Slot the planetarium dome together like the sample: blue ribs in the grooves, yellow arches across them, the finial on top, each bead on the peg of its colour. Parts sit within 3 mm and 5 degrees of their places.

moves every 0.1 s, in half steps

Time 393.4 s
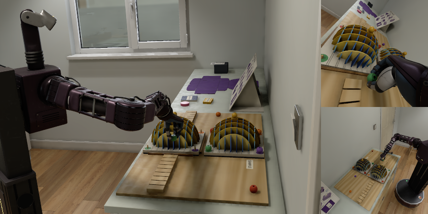C518 R500649605501600500562499578019t512523604i517555606m504555605r492532549l482532546e470597522

R396484582500450500500
R398496578498450501500
R402512573498452501500
R431540552501466502500
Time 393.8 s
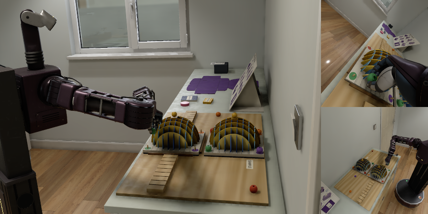C518 R479648622501600499530500595019t512523604i517555606m504555605r492532549l482532546e476601533

R464562528501482502500
R485558510
R495540503
R498518501
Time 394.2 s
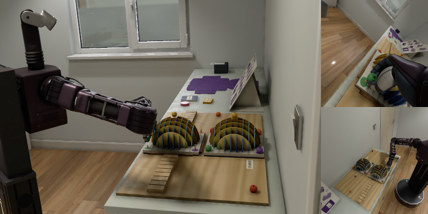C518 R474659626500600500522500597019t512523604i517555606m504555605r492532549l482532546e477607537

hold
hold
hold
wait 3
R498502501502500499500
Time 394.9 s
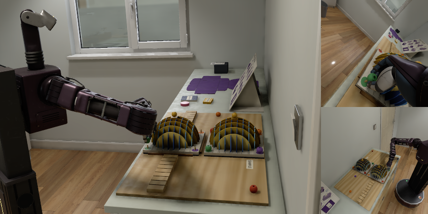C518 R474660626500600500523500597019t512523604i517555606m504555605r492532549l482532546e477607537

R500508500504500499500
R499510498507500503500
R499510498506500501500
R498510501
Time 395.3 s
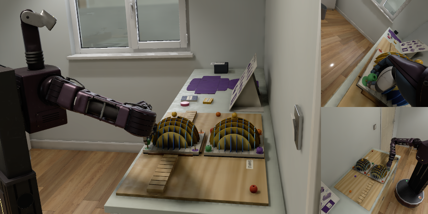C518 R474662625500600504523496597019t512523604i517555606m504555605r492532549l482532546e476608535

R498512501
R498512501
R498510501
R498510501
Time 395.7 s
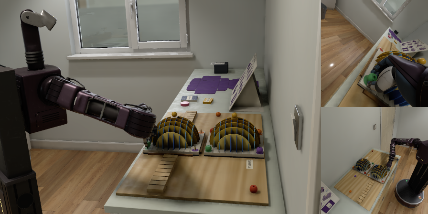C518 R474665626500600504523496597019t512523604i517555606m504555605r492532549l482532546e476609536

R498512501
R498512501
R498508501
hold
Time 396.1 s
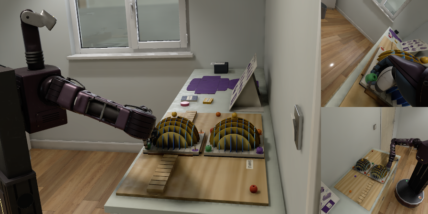C518 R474667626500600504523496597019t512523604i517555606m504555605r492532549l482532546e475610536

hold
Rt501494500i500505500m500506500
Rt501489500i500509500m500510500
Rt501485499i500510500m500510499
Rt500492500i500506500m500506500
